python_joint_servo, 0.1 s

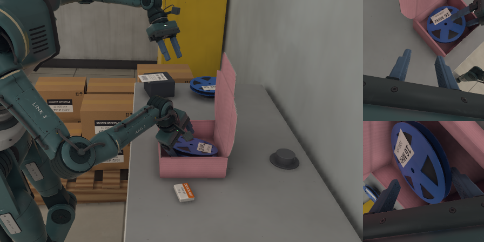R joints 38 21 -55 89 41 -61 91, 527 -15 75, 39 43 -82, -53 -62 -58, 90. L joints 79 71 -80 106 100 -55 -21, 506 258 271, 38 -49 -79, -79 -61 0, 44. Torso joints 478. Base. Camera 400 -1088 743, 10 87 -48, 100 -8 5
right.servo_j([0.665, 0.365, -0.959, 1.546, 0.717, -1.061, 1.580])
right.gripper.move(0.090)
left.servo_j([1.383, 1.232, -1.401, 1.847, 1.739, -0.952, -0.372])
left.gripper.move(0.044)
torso.move(0.478)
base.move(0.000, 0.000, 0.000)

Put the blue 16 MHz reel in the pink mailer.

right.servo_j([0.721, 0.321, -1.008, 1.464, 0.730, -1.134, 1.588])
right.gripper.move(0.100)
left.servo_j([1.382, 1.233, -1.401, 1.848, 1.740, -0.951, -0.373])
